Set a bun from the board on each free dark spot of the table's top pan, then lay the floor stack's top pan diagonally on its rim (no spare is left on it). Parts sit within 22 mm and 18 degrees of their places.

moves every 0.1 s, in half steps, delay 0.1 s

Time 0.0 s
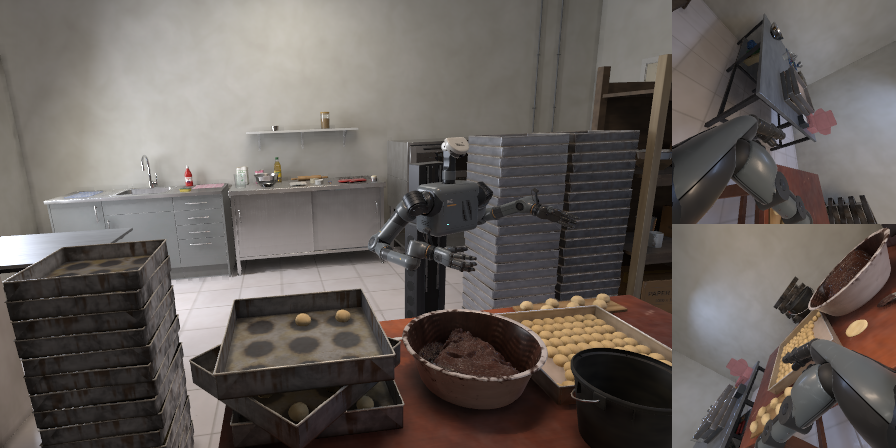C514 R628634643600503496496513401096t517487622i529606624m506607625r482607621e549650749 L760613711497498400407463504096t517513622i529394624m506393625r482393621e705637835

hold
R500496500 L500496500
R500484500e500484500 L500484500e500484500
R500468500e502466501 L500468500e500466500
R500456500e498456499 L500456500e500456500
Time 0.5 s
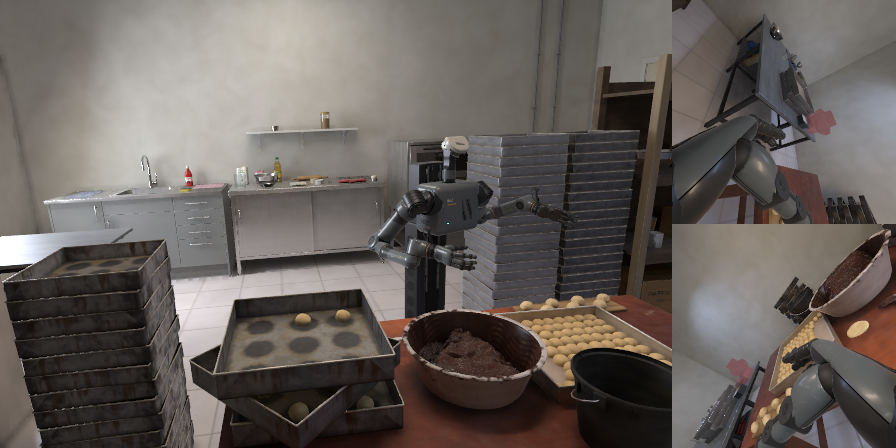C514 R628632643600503496495513401096t517487622i529606624m506607625r482607621e548648748 L760612711497498400407463504096t517513622i529394624m506393625r482393621e705636835

R500448500e493454496 L500448500e505458499
R500450500e495456497 L500450500e504458498
R500456500e498458499 L500456500e500458500
R500456500e500458500 L500458500e500458500
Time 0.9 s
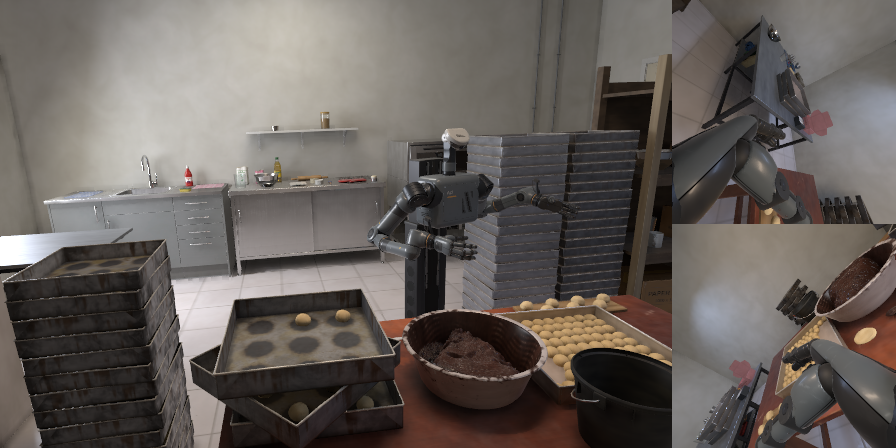C514 R628621643600503496495513401096t517487622i529606624m506607625r482607621e548639748 L760600711497498400407463504096t517513622i529394624m506393625r482393621e706627834

R500456500e500458500 L500458500e500458500
R500458500e502458501 L500458500e500458500
R500460500e502460501 L500460500e497458501
R500466500e505460503 L500464500e496458502
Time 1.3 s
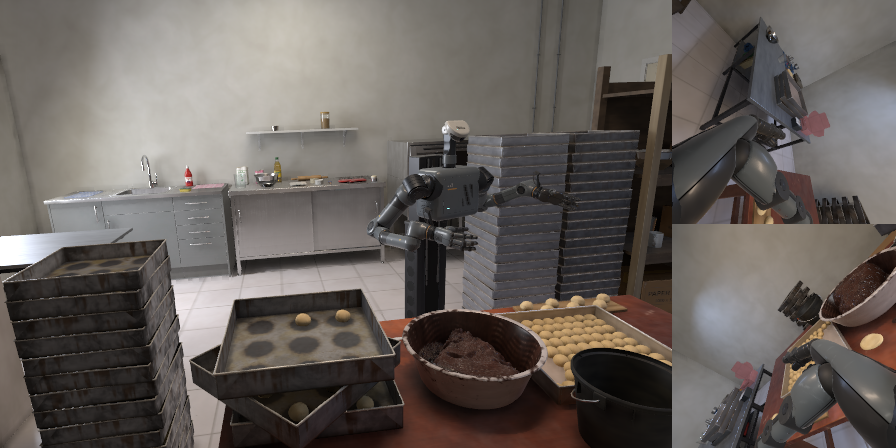C514 R628612643600503496495513401096t517487622i529606624m506607625r482607621e547629748 L760592711497498400407463504096t517513622i529394624m506393625r482393621e706617834

R500476500e509468505 L500476500e492462502
hold
hold
hold
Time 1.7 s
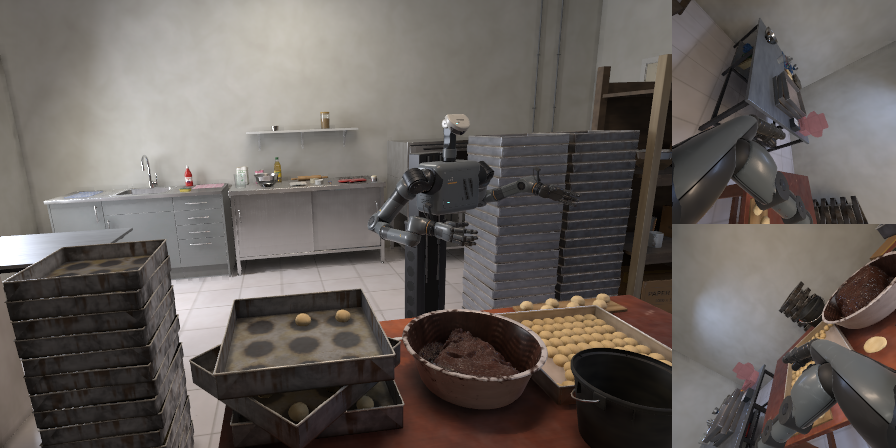C514 R628607643600503496496513401096t517487622i529606624m506607625r482607621e549623749 L760587711497498400407463504096t517513622i529394624m506393625r482393621e705610835

hold
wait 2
R500498500501500498500
R501496498505502496500
R499494497508502491500
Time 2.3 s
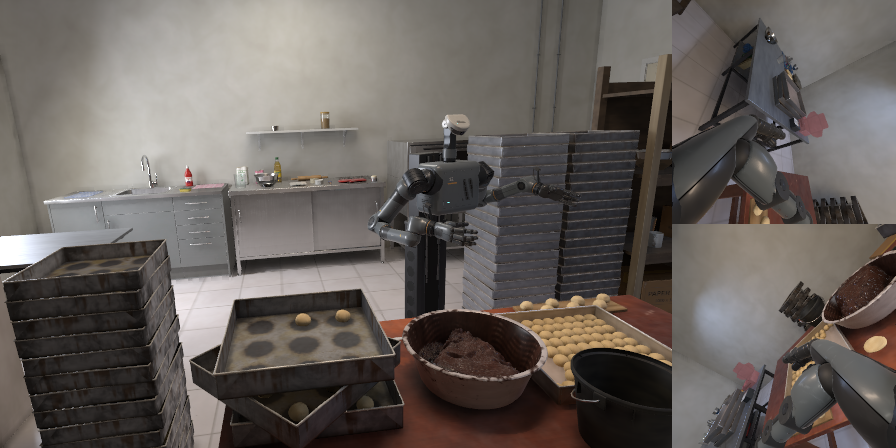C514 R628607643600502496495513401096t517487622i529606624m506607625r482607621e549623749 L760587711497498400407463504096t517513622i529394624m506393625r482393621e705611835

R498492496511502486500
R499488495516504482500
R500486493520504479500
R498484492523504474500
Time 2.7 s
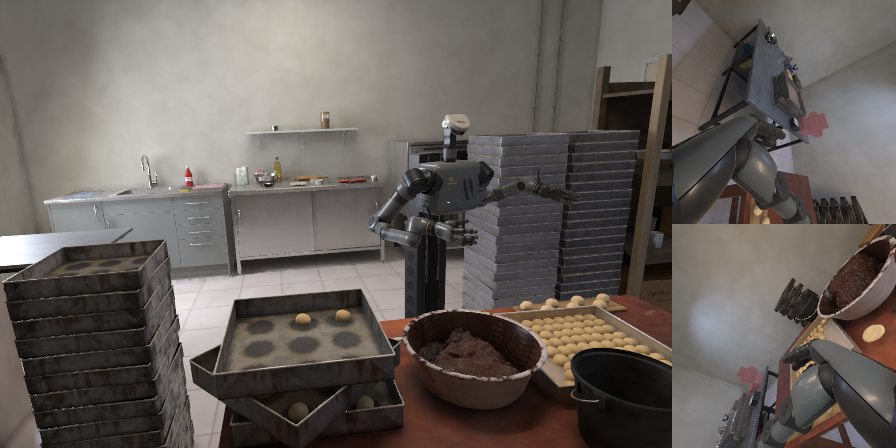C514 R628604641599491493495524403096t517487622i529606623m506607625r482607621e549623749 L760587711497498400407463504096t517513622i529394624m506393625r482393621e705611835

R496482491526504469500
R496480491531506465500
R496480488533506461500
R492480486535506458500
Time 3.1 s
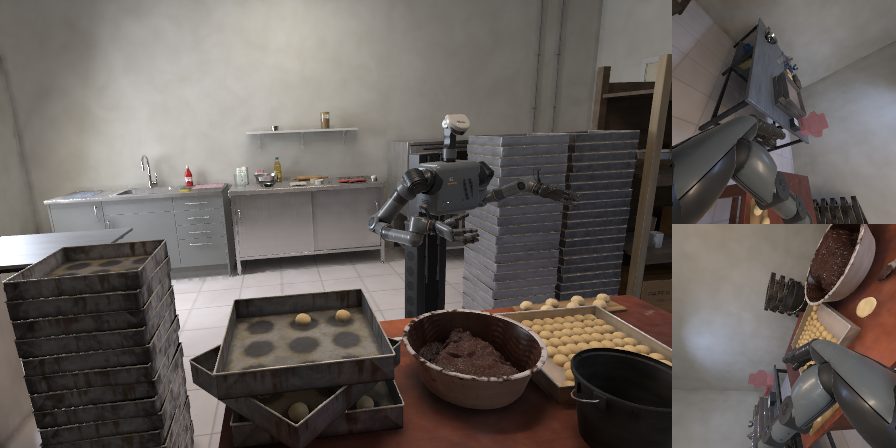C514 R627600639595473487499541409096t517487622i529606623m506607625r482607621e549623748 L760587711497498400407463504096t517513622i529394624m506393625r482393621e705611835

R489482484541504452500
R489484484543504449500
R488486481545504445500e504502498
R486488480549504443500e504504498
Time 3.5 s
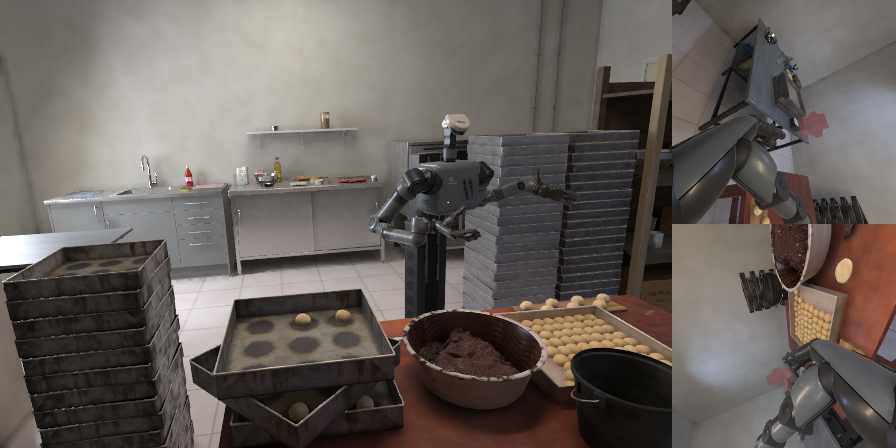C514 R624595635578445469518566427096t517487622i529606623m506607625r482607621e549624747 L760587711497498400407463504096t517513622i529394624m506393625r482393621e705611835

R484492481551504440500e501502498
R485494482553502436500e499502497
R485500482555500433500e502502497
R485506482556500431500e502502497
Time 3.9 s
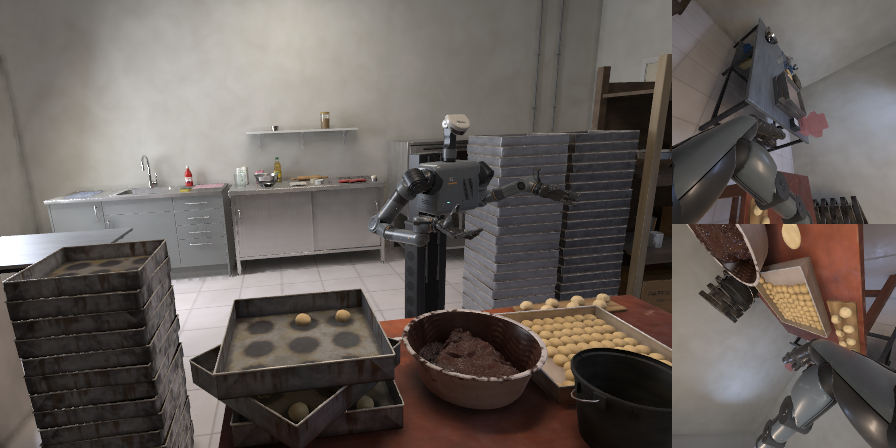C514 R620593630547433443550574455096t517487622i529606623m506607625r482607621e549624747 L760587711497498400407463504096t517513622i529394624m506393625r482393621e705611835

R487510483556500427500e502502497
R491514485557498425500e500502496
R492518486557498425500e500502496
R495522490560498422500e500502496
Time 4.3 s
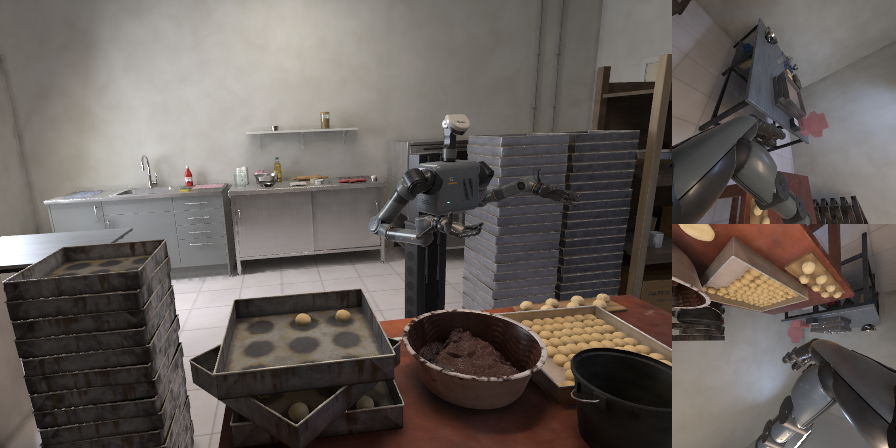C514 R617596626517444419582554480096t517487622i529606623m506607625r482607621e550625746 L760587711497498400407463504096t517513622i529394624m506393625r482393621e705611835

R500524493561496420500e499502497
R503526495559496419500
R507528497559498419500
R511528502559498419500e499500497
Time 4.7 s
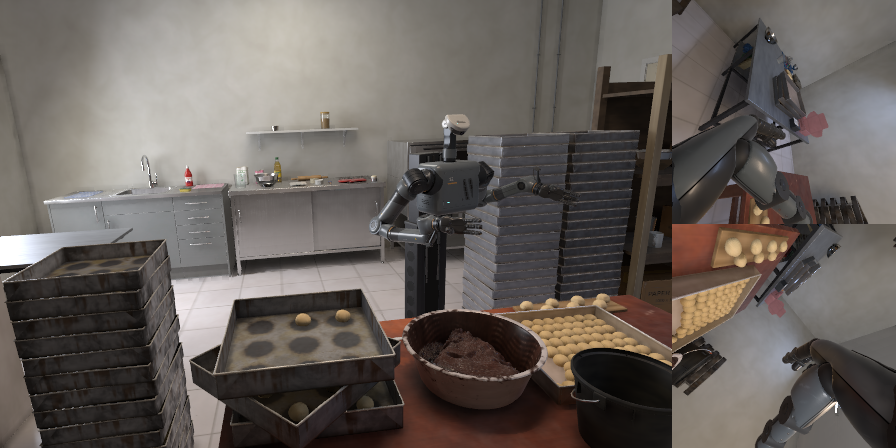C514 R615602623495481402600503495096t517487622i529606623m506607625r482607621e550625745 L760587711497498400407463504096t517513622i529394624m506393625r482393621e705611835

R514524504556498419500e499500497
R516522505553498420500e500502496
R519522507553498420500e500502496
R521518508553498420500e500502496
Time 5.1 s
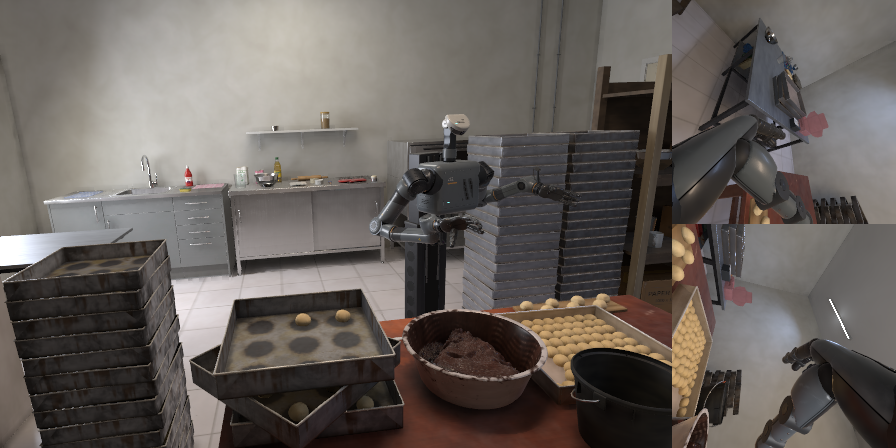C514 R619610624501532405580443482096t517487622i529606623m506607625r482607621e551626745 L760587711497498400407463504096t517513622i529394624m506393625r482393621e705610835

R520514510552500422500e502502497
R520514510550502425500e501502498
R518510509546504428500e502502497
R518508509545504429500e502502497
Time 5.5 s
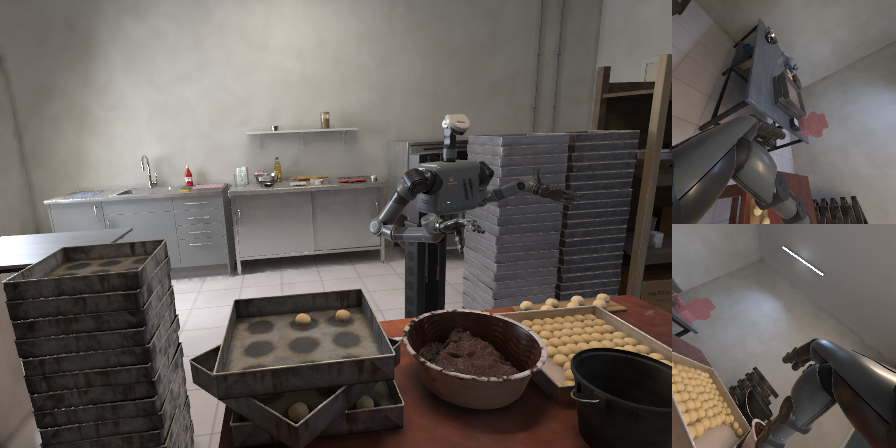C514 R624614626524556420544421458096t517487622i529606623m506607625r482607621e551626744 L760587711497498400407463504096t517513622i529394624m506393625r482393621e705611835

R516506508543504433500e501502498
R515506507541504436500e502500497
R513506506539506440500e502500497
R511504505537506443500e500502496
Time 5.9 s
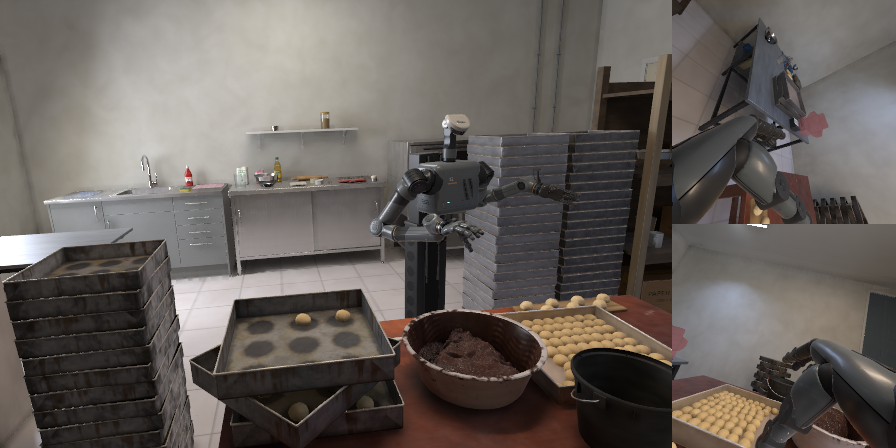C514 R629616629555559441498430428096t517487622i529606623m506607625r482607621e551627744 L760587711497498400407463504096t517513622i529394624m506393625r482393621e705611835

R510502503535506446500e500502496
R508504502532508452500e501500498
R508504502529508457500e501500498
R506504501526506462500e501502498
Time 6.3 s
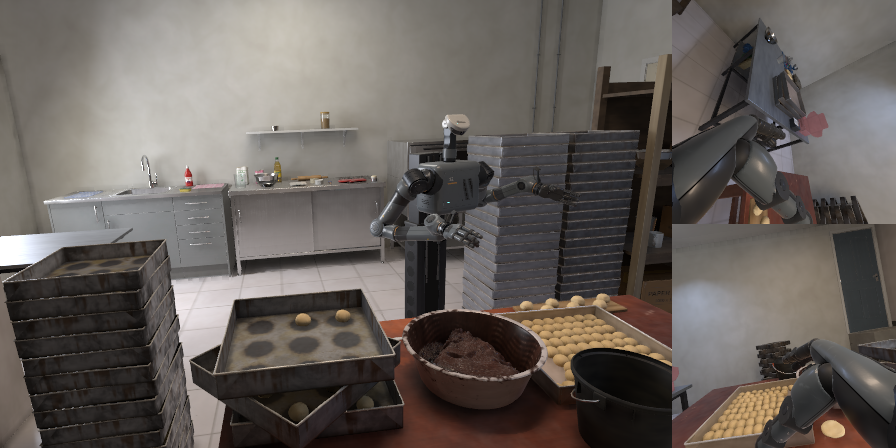C514 R632617630573548451470458414096t517487622i529606623m506607625r482607621e551627743 L760587711497498400407463504096t517513622i529394624m506393625r482393621e705611835

R503502502524506465500e499502497
R503502502520506470500e499500497
R502502501517504475500
R503502499514504481500e501500498
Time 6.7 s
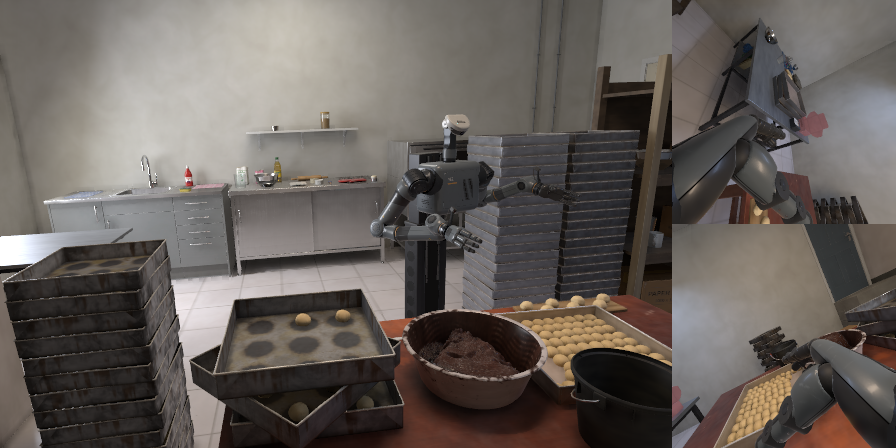C514 R633617631581537455459481411096t517487622i529606623m506607625r482607621e551627743 L760587711497498400407463504096t517513622i529394624m506393625r482393621e705611835

R502502501512504484500
R502502501507502488500e498500499
R500500500504502493500
R500500500
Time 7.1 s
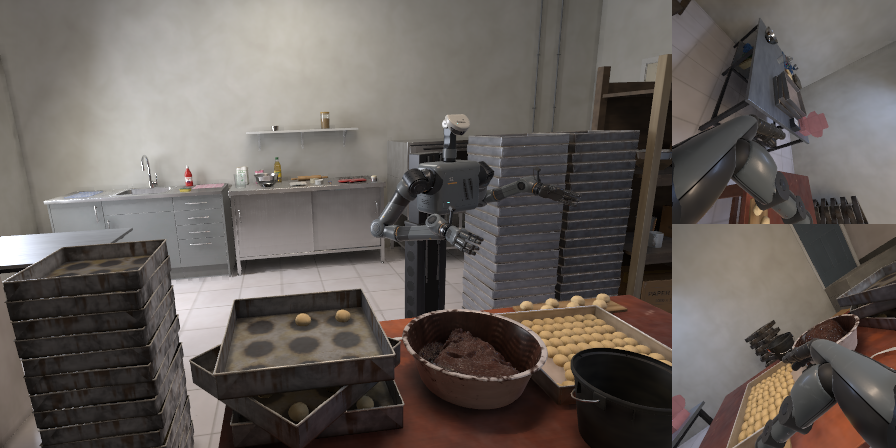C514 R633617631584531455455493411096t517487622i529606623m506607625r482607621e552627743 L760587711497498400407463504096t517513622i529394624m506393625r482393621e705610835

hold
hold
hold
B500500497
B500500490
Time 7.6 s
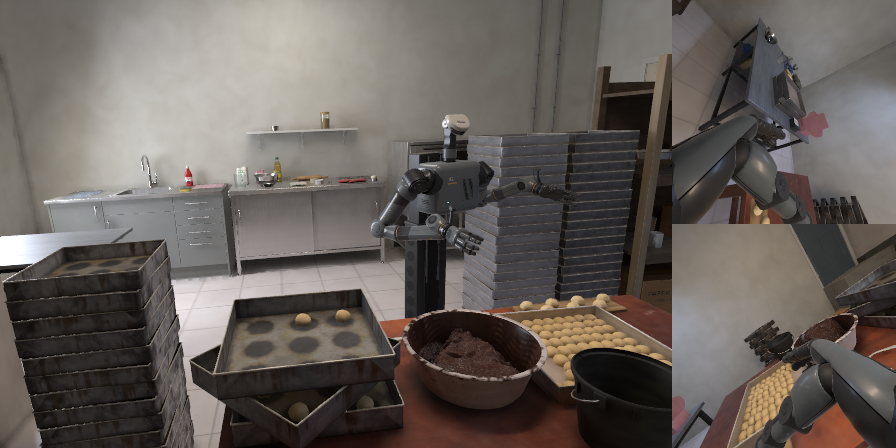C514 R633617631584531455455494411096t517487622i529606623m506607625r482607621e552627743 L760587711497498400407463504096t517513622i529394623m506393625r482393621e705611835

B500500481
B500500472
R498500499 B500500465
L498500499 B500500458
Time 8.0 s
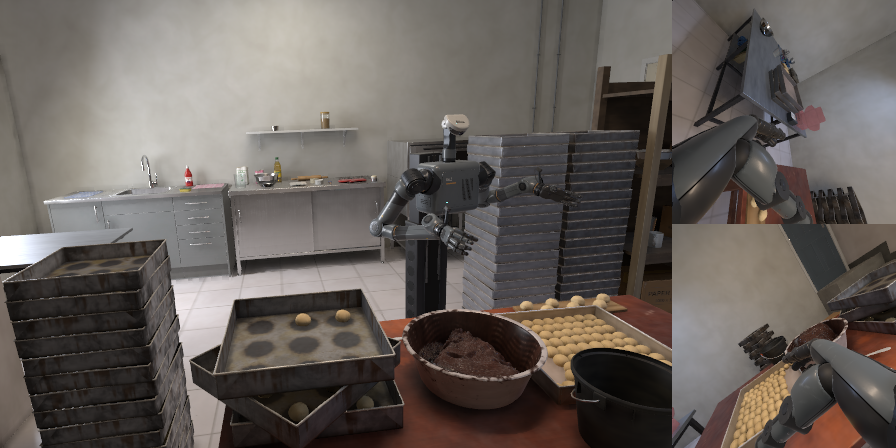C514 R625617631581531450449493414096t517487622i529606623m506607625r482607621e551627746 L757587703491498400408463509096t517513622i529394623m506393625r482393621e708611831

R497500501 B500500453
L498498499 B500500446
B500500441
B500500435
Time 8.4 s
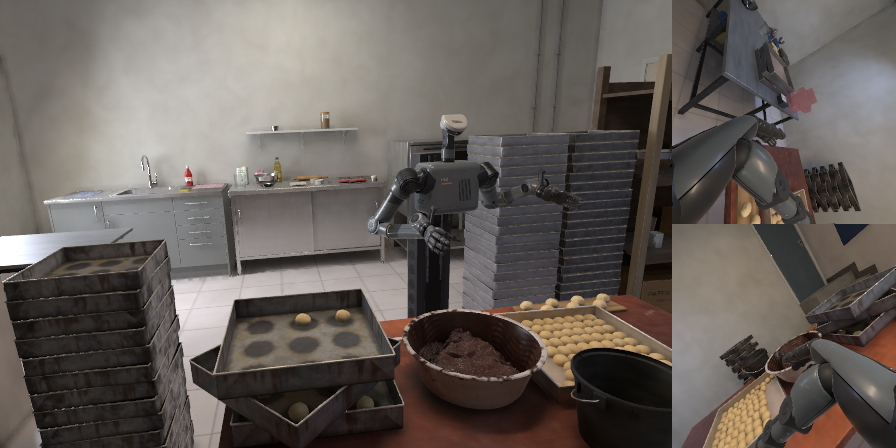C514 R608617633574531440439493421096t517487622i529606623m506607625r482607621e549627758 L748587688478498402410463521096t517513622i529394623m506393625r482393621e717611820

L499500497 B500500430
B500500426
R498500499 B500500423
B500500420
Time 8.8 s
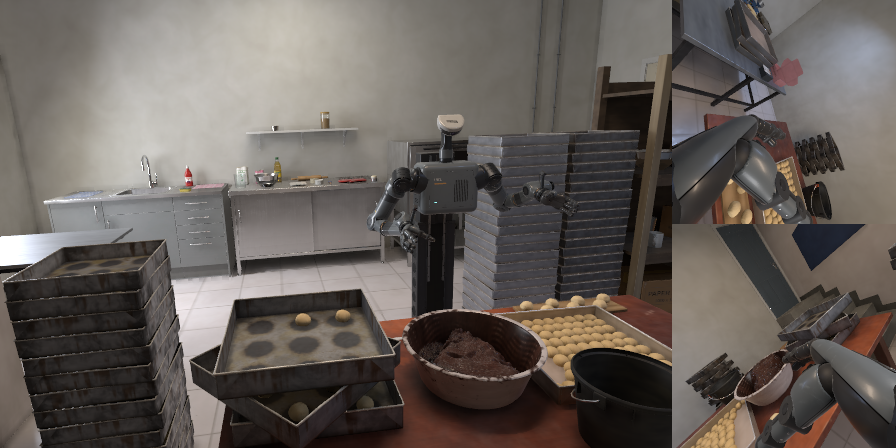C514 R578617642558531425422493438096t517487622i529606623m506607625r482607621e549627775 L726587662456498410417463542096t517513622i529394623m506393625r482393621e726611800

R499500502 B500500417
B500500415
B500500415
B500500415
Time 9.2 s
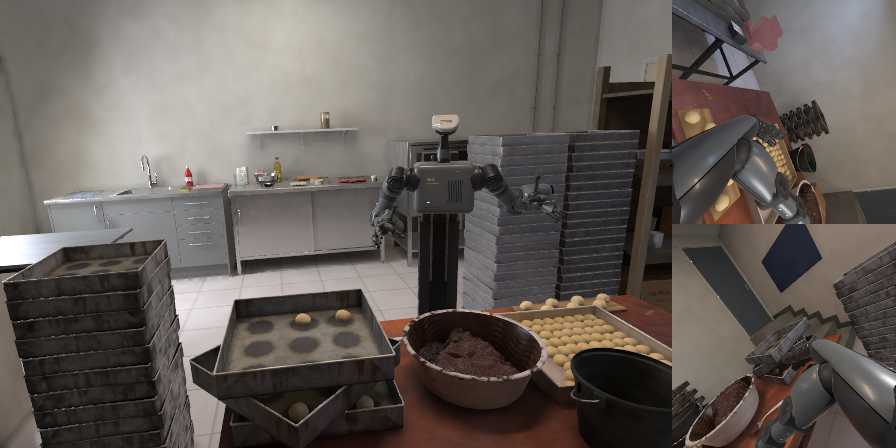C514 R549617659538531413409493459096t517487622i529606623m506607625r482607621e554627795 L698587642435498424430463561096t517513622i529394623m506393625r482393621e732611776

B500500417
B500500418
B500500420
B500500424
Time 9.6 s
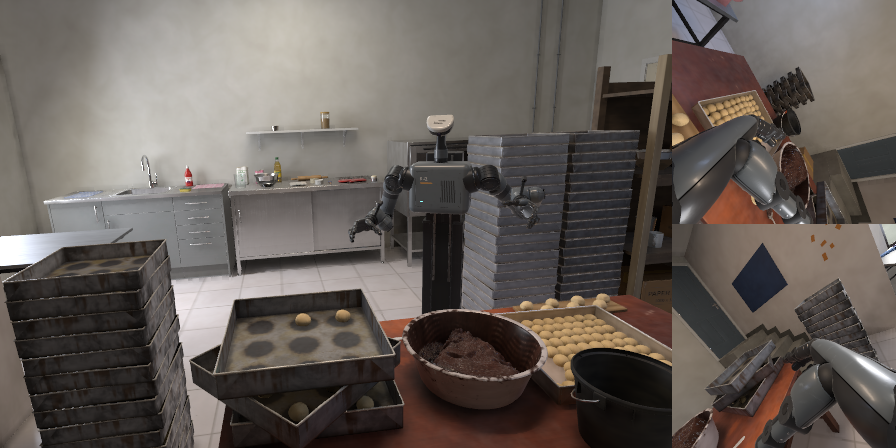C514 R525617683515531406402493482096t517487622i529606623m506607625r482607621e564627814 L665587630419498442447463576096t517513622i529394623m506393625r482393621e732611751

B500500428
B500500433
B500500437
L502500501 B500500443
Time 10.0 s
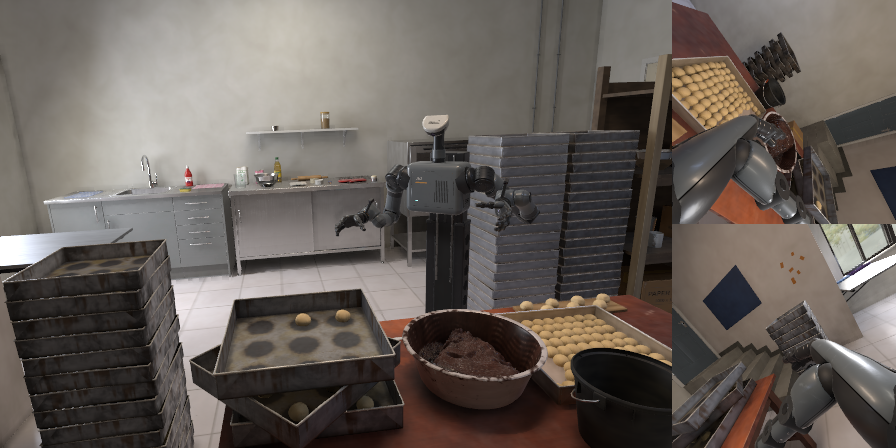C514 R510617707495531405400493503096t517487622i529606623m506607625r482607621e576627827 L636587626408498461464463586096t517513622i529394623m506393625r482393621e726611730

R501500498 B500500449
B500500457
B500500464
B500500471
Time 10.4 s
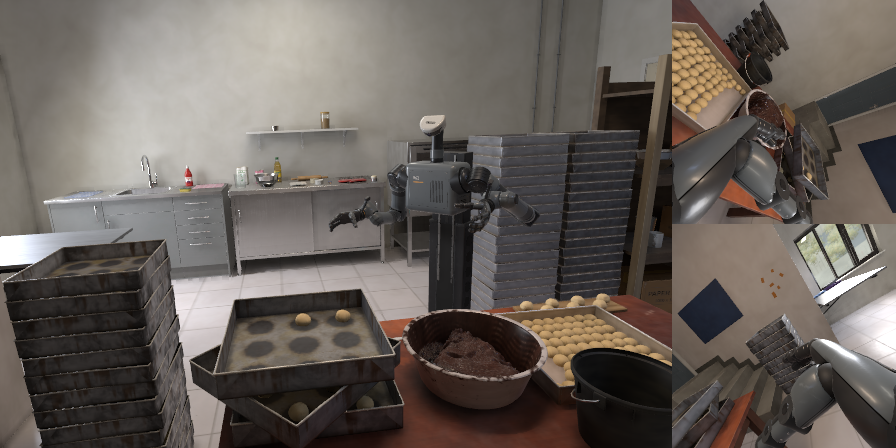C514 R503617726481531407402493518096t517487622i529606623m506607625r482607621e586627835 L616587627403498474477463590096t517513622i529394623m506393625r482393621e719611716

L503500499 B500500478
B500500486
R499500497 B500500494
B505500499
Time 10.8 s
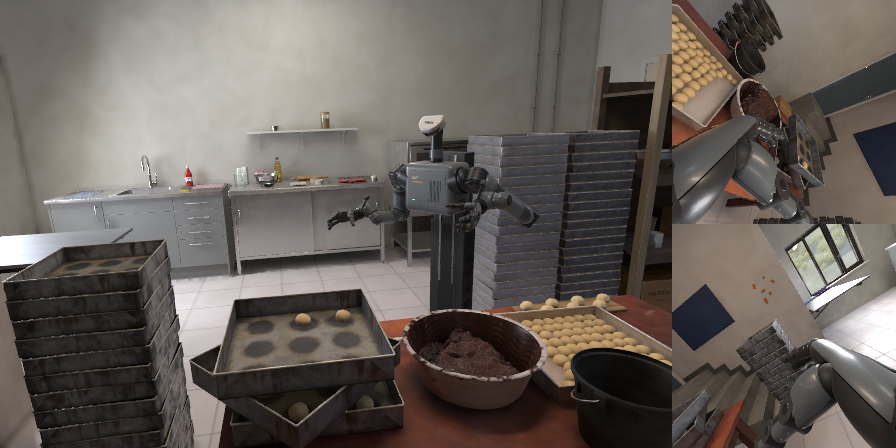C514 R501617733475531408403493524096t517487622i529606623m506607625r482607621e591627838 L608587628402498480482463591096t517513622i529394623m506393625r482393621e716611710

R501500498 B516500500
B529500500
L493504493 B541500501
B550500501
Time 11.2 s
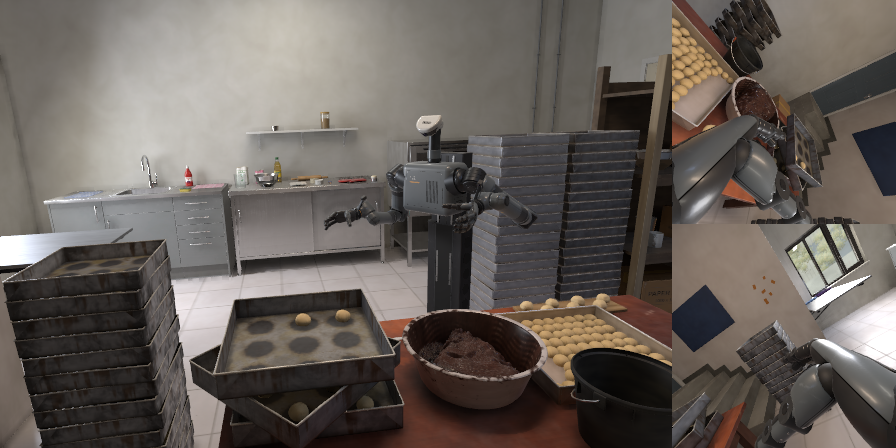C514 R495617728475530408403493524096t517487622i529606623m506607625r482607621e587627833 L602586623402497480483463591096t517513622i529394623m506393625r482393621e711611705

B557500501
B562500500
B563500500
B562500500
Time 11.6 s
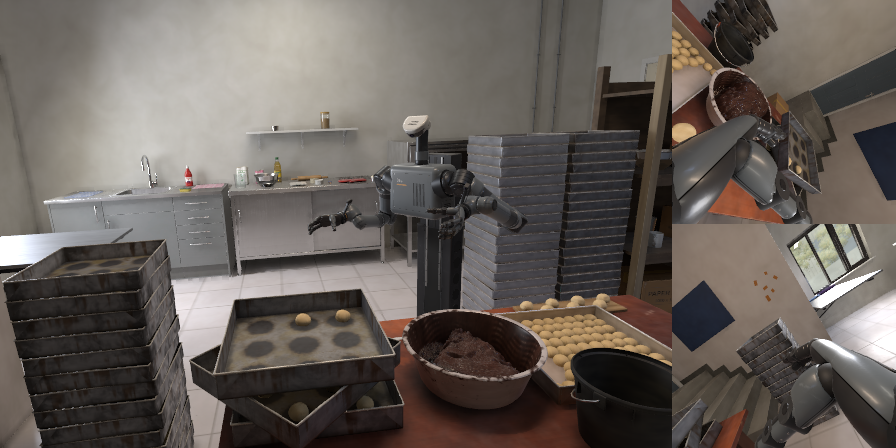C514 R476617711475531408403493524096t517487622i529606623m506607625r482607621e569627817 L583587605402498480482463591096t517513622i529394623m506393625r482393621e693611690

B559500500
B552500500
B542500500
B530500500
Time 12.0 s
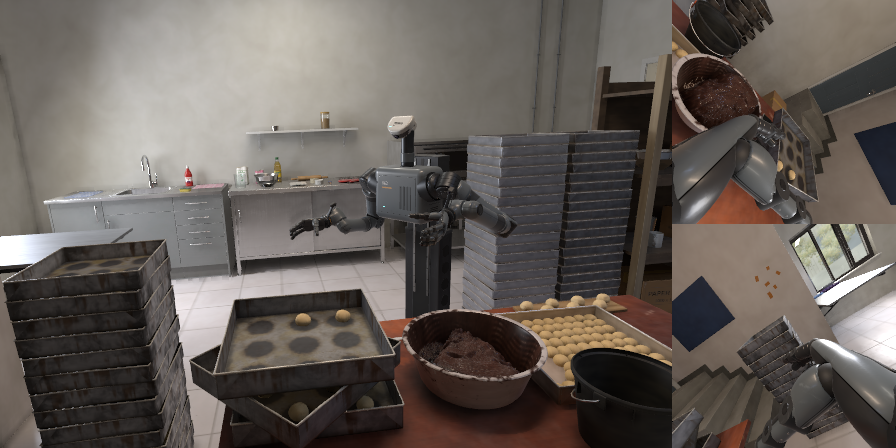C514 R457618694475531408403494524096t517487622i529606623m506607625r482607621e550627801 L564587589402498480482462591096t517513622i529394623m506393625r482393621e674611673

B518500500
B506500501
B501500505
B501500511
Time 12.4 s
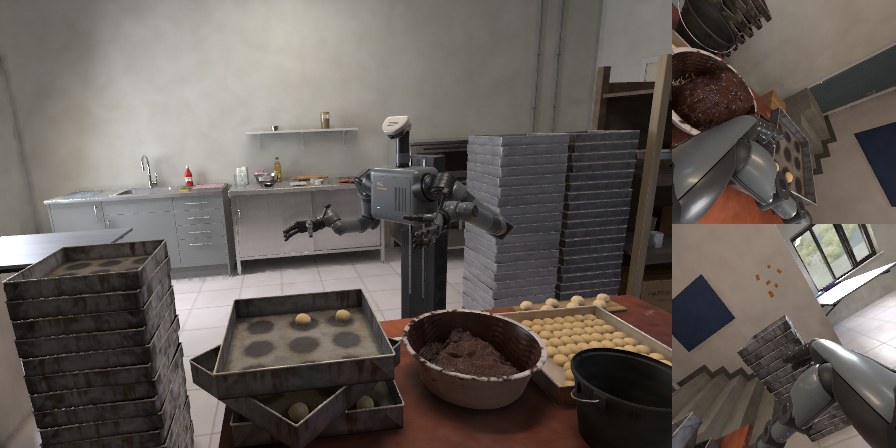C514 R453617690475531408403494524096t517487622i529606623m506607625r482607621e543627795 L560587585402498480482463591096t517513622i529394623m506393625r482393621e668611667

B503500518
B505500524
R498500496 L499502497 B507500529
B508500534
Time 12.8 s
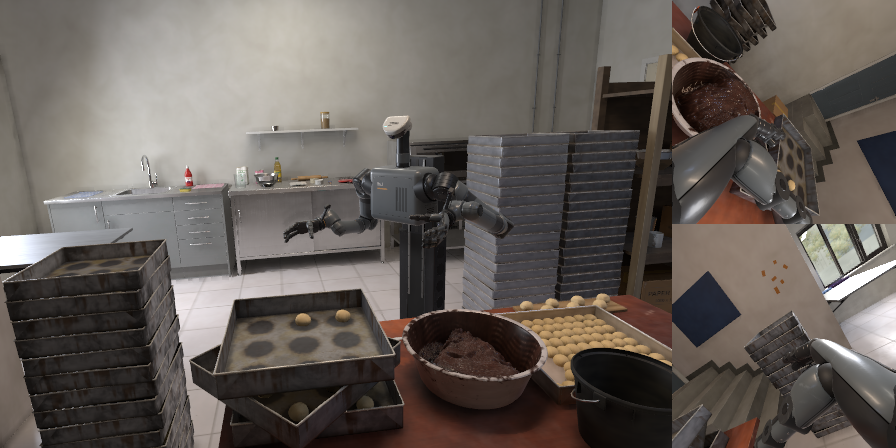C514 R454617682481531407402493518096t517487622i529606623m506607625r482607621e539627792 L566587583403498475477463590096t517513622i529394623m506393625r482393621e669611670

B509500540
B510501546
R501500498 B511501551
B512501555
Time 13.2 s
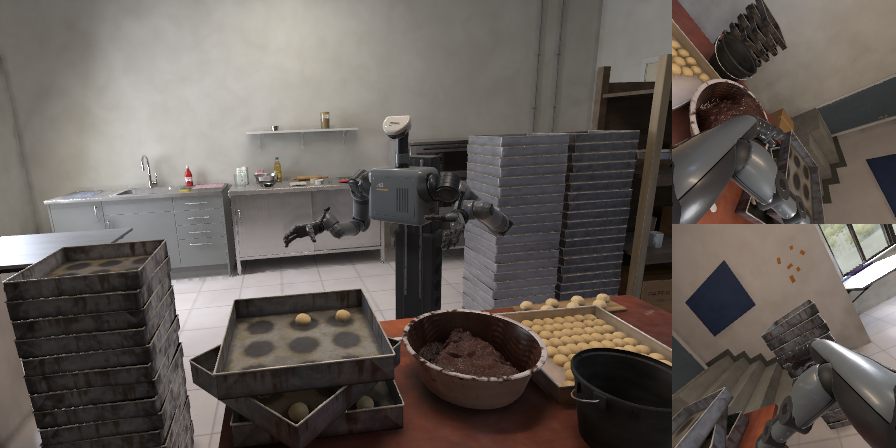C514 R457617663493531405400493506096t517487622i529606623m506607625r482607621e528628784 L582587579407498462466463586096t517513622i529394623m506393625r482393621e672610678

B513501558
R500500500 L502500501 B514501564
B515501569
B516501572
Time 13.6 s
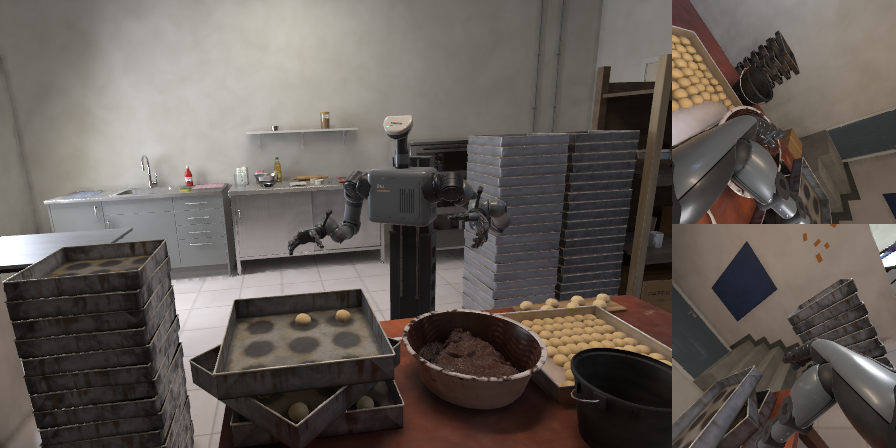C514 R466617636510531405401493487096t517487622i529606623m506607625r482607621e515628769 L604587577416498446451463579096t517513622i529394623m506393625r482393621e675610690

R501500498 B517501575
R501500498500498500500 B518501578
B518502581
B518502582
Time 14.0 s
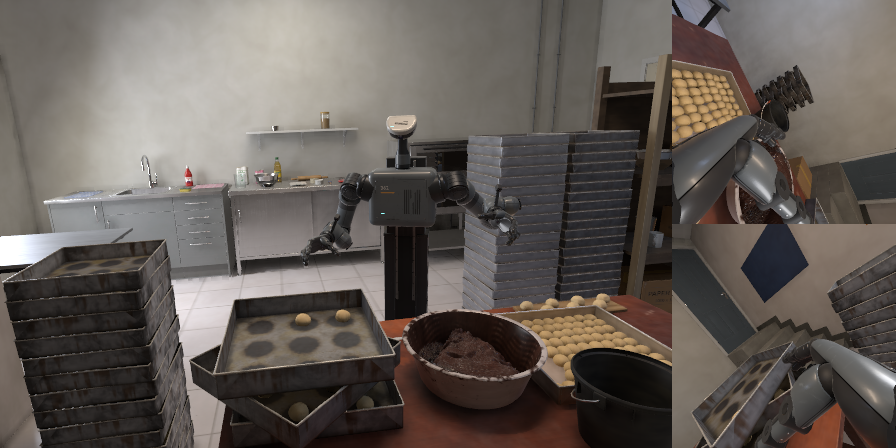C514 R484617606532531410407494464096t517487622i529606623m506607625r482607621e501628747 L632587580430498429434463565096t517513622i529394623m506393625r482393621e675610706

L502500501 B519502584
B519502584
B519502584
B519502585
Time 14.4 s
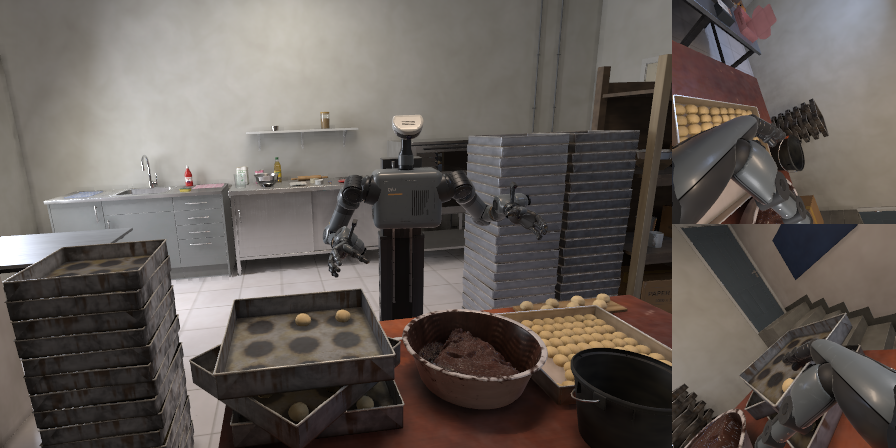C514 R512617578554531421419494442096t517487622i529606623m506607625r482607621e492627719 L661587591451498413420463547096t517513622i529394623m506393625r482393621e671610724

B519502585
B519502585
B518502582
B518502581
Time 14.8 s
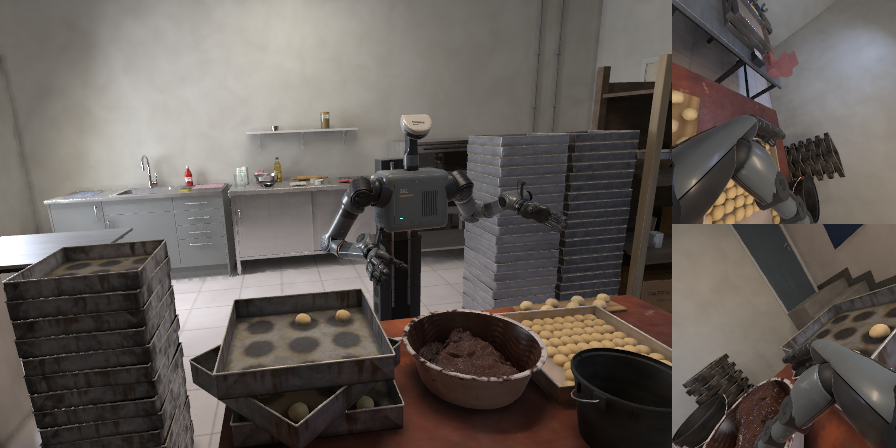C514 R546617558572531438436494423096t517487622i529606623m506607625r482607621e490627689 L687587609474498403411463525096t517513622i529394623m506393625r482393621e662610740

B518502581
B518502578
B517502574
B516502572
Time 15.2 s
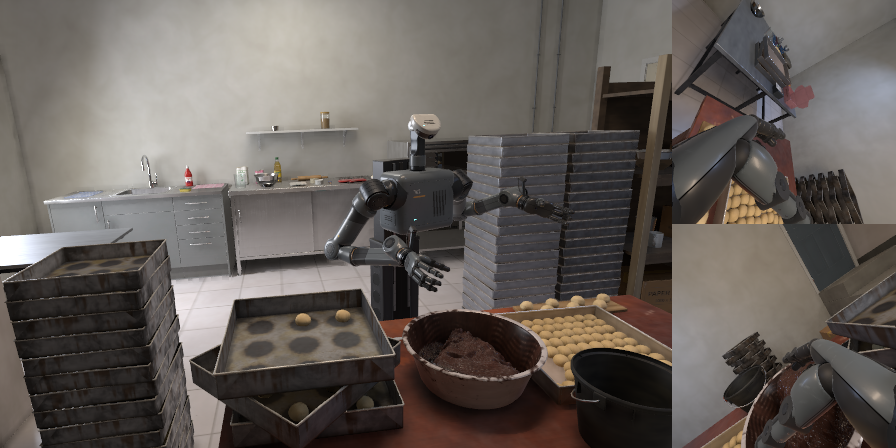C514 R581617548585531457457493410096t517487622i529606623m506607625r482607621e496627662 L706587631498498400407463502096t517513622i529394623m506393625r482393621e650610753

B515502568
B514502564
B513502559
B512501556
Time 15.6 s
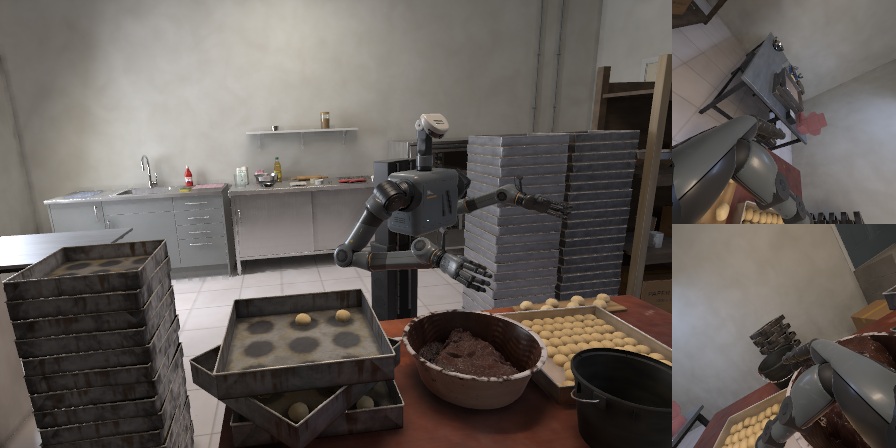C514 R612617547592531475476493403096t517487622i529606623m506607625r482607621e506627639 L718587653519498402409463483096t517513622i529394623m506393625r482393621e638610761

R498500499 B511501551
B510501547
B509501542
R499500502 L501498498 B508501536
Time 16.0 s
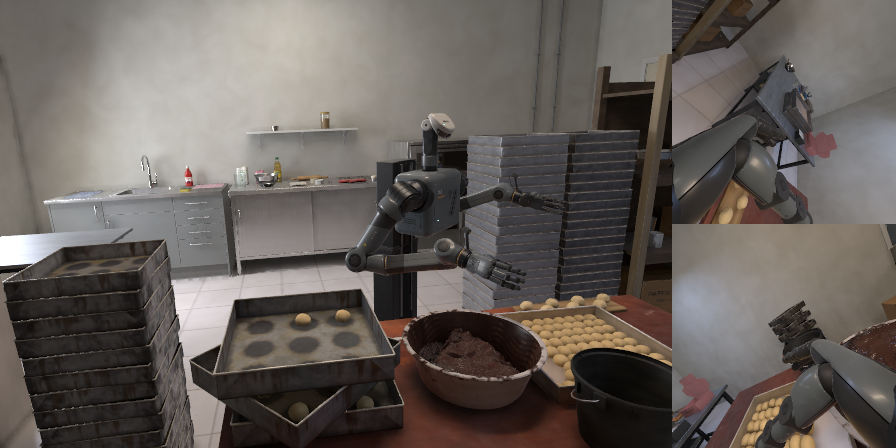C514 R635617549595531489491493401096t517487622i529606623m506607625r482607621e517627625 L723587670533498406412463470096t517513622i529394623m506393625r482393621e628610765

B506501530
L498500499 B505501525
B504501519
R498500499500502500500 L498500499 B503501514
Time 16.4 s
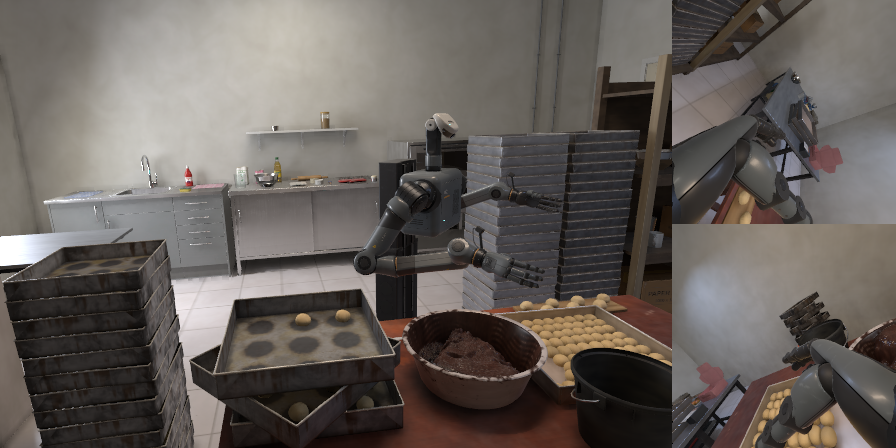C514 R646617552595531497499493400096t517487622i529606623m506607625r482607621e524627617 L725587679541498409415463463096t517513622i529394623m506393625r482393621e622610767

R497500498
hold
hold
hold
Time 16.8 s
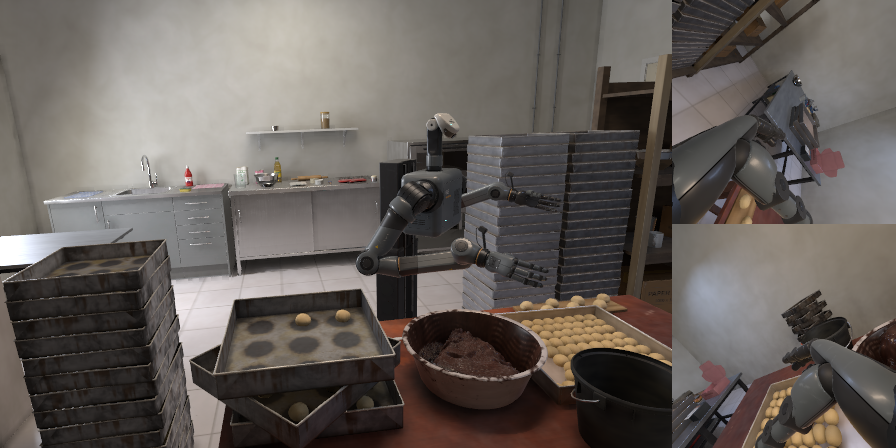C514 R649617553595531498500494400096t517487622i529606623m506607625r482607621e526627616 L726587682543498410416463461096t517513622i529394623m506393625r482393621e620610767

hold
B500500500
hold
Rr501490501
Rr504458495
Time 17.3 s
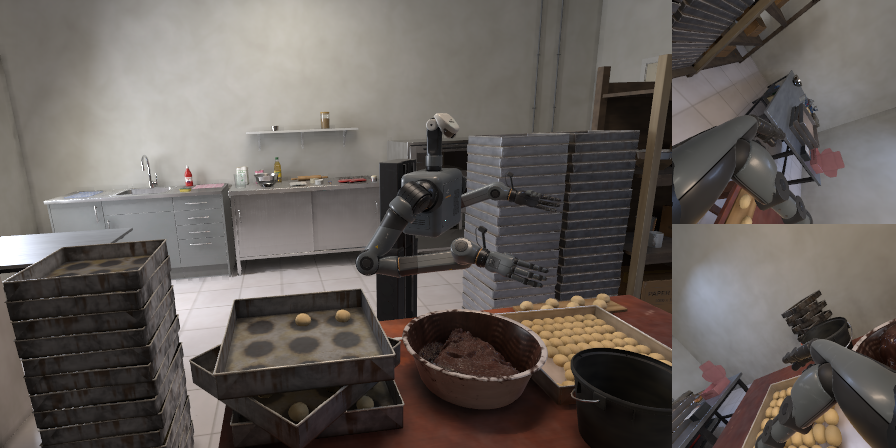C514 R649617553595531498500493400096t517487622i529606623m506607625r482607621e526627616 L726587682543498410416463461096t517513622i529394623m506393625r482393621e620610767

Rr505437468
Rr503450449
Rr501478455
hold
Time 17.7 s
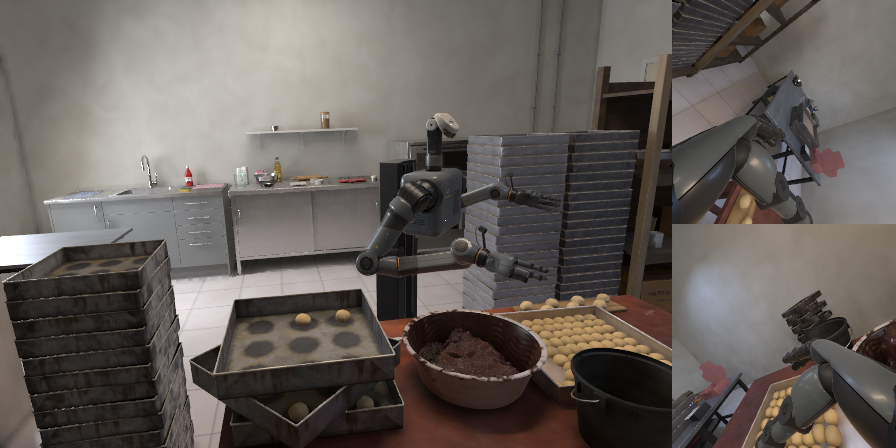C514 R649617553595531498500493400096t517487622i529606623m506607625r487540581e526627616 L726587682543498410416463461096t517513622i529394623m506393625r482393621e620610767

Rr500500492
hold
R504510516500498504500t500506502i499494501m500494500
R511528544499494509500t500511502i499489501m500488500
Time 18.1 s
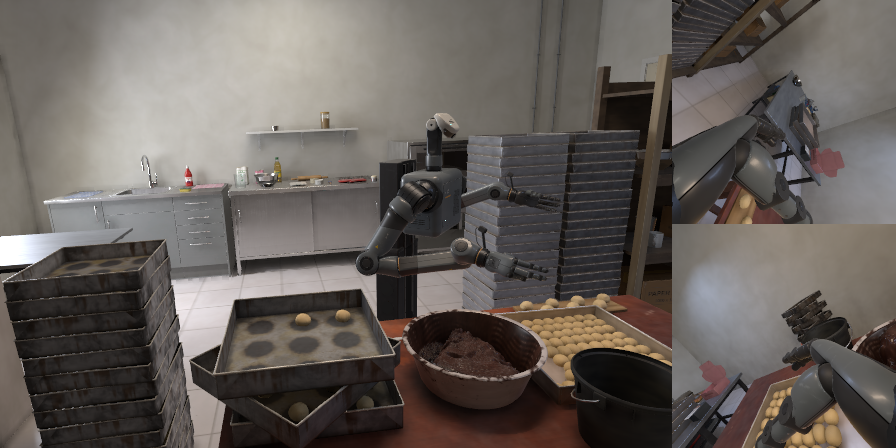C514 R649617553595531498500493400096t517487622i529606624m506607625r487540567e526627616 L726587682543498410416463461096t517513622i529394623m506393625r482393621e620610767

R518542567498492515500t500512501i499489501m500488500
R523552582498490518500t500512500i499490500m500488500e500500526
R527556587497490520500t500504500i500498500m500498500e503500523
R529558588497490520500t500516500i499491500m500492499r500501498e507502523
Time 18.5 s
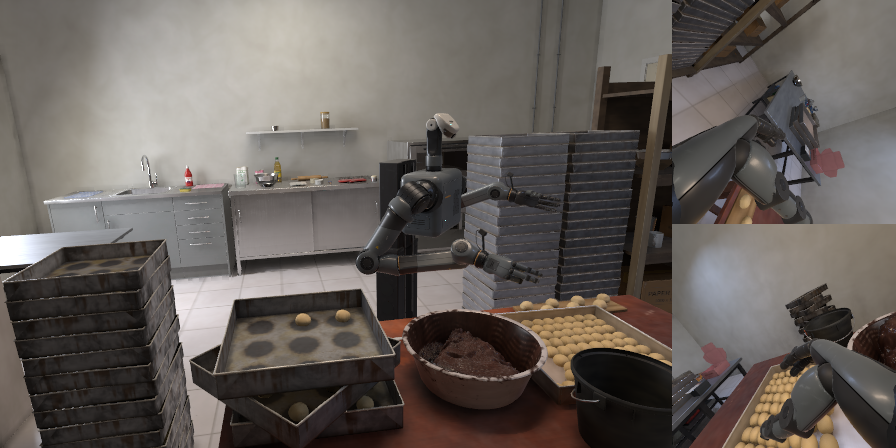C514 R653627569591542503507492401073t517502624i528591625m506592625r487540567e526627621 L726587682543498410416463461096t517513622i529394623m506393625r482393621e620611767

R529560588497490520500t500502500i500501500m500499500r500501500e511504523
R527560587497492520500t500512500i500495500m500494500r500500499e517508529
R524560587497500520500t500495500i500501500m500501501r500500501e524508545
R519562589498512522500m500501500e528508543
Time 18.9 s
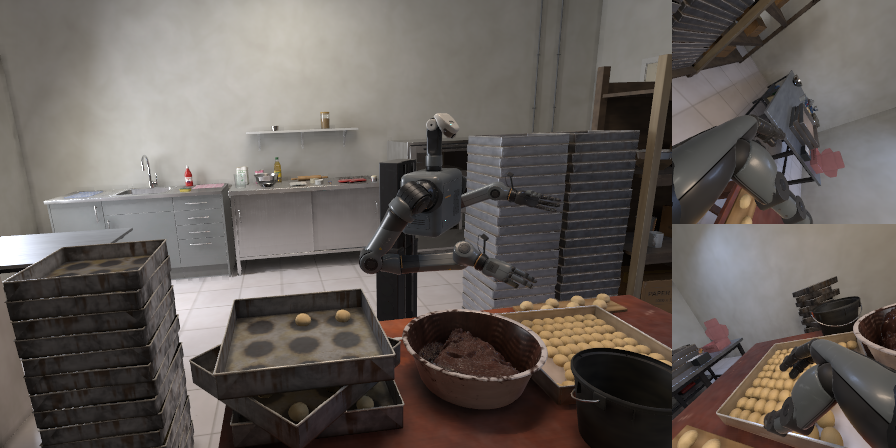C514 R658641588583555506513491401060t517511624i527588625m506587624r487541566e529629627 L726587682543498410416463461096t517513622i529394623m506393625r482393621e620611767

R511560589499520521500r500500501e529512513
R506556586500524519500e536520491
R503548572501524517500e542524488
R502538558501522514500e543520496
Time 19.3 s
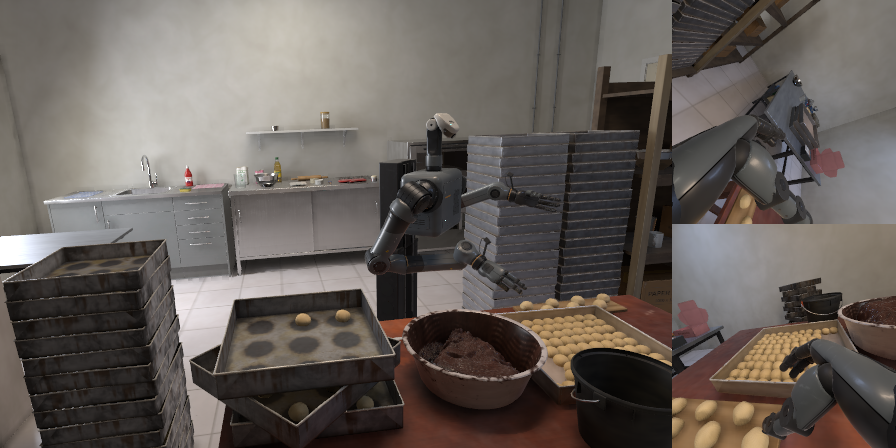C514 R660653606574566493499491400067t517505624i527589625m506589624r487541567e535631632 L726587682543498410416463461096t517513622i529394623m506393625r482393621e620611767

R501528540503516511500e537514501
R499520528502512508500e525510501
R500512516e516506500
hold
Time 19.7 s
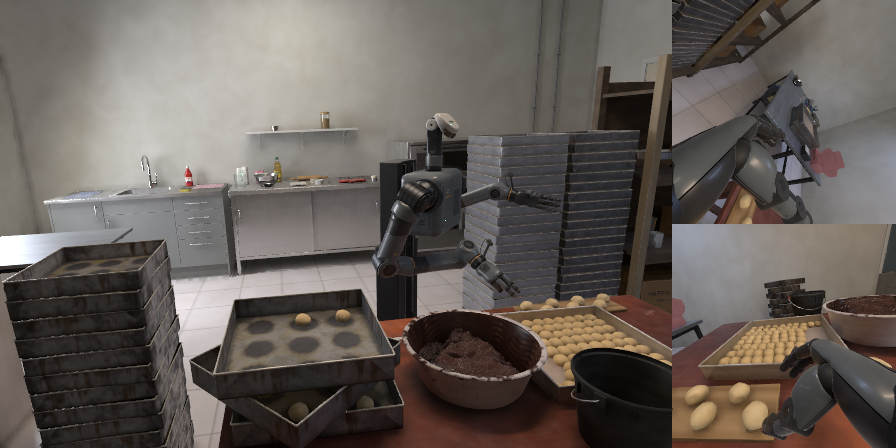C514 R660658614569571485488491401068t517505624i527589625m506589624r487541567e542635632 L726587682543498410416463461096t517513622i529394623m506393625r482393621e620611767

R500500500502500501500
hold
hold
R514512499e518510485
